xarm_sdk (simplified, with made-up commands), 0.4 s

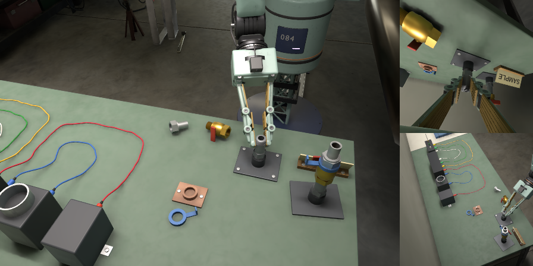R 828 -9 87, 80 28 -53, -33 94 0, 26. Base. Camera 1398 53 680, -65 -26 -71, -32 95 -6
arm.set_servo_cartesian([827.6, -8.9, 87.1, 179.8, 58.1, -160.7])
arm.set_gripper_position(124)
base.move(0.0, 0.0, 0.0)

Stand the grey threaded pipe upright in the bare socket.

arm.set_servo_cartesian([827.6, -8.9, 85.1, 179.5, 57.4, -160.9])
arm.set_gripper_position(232)
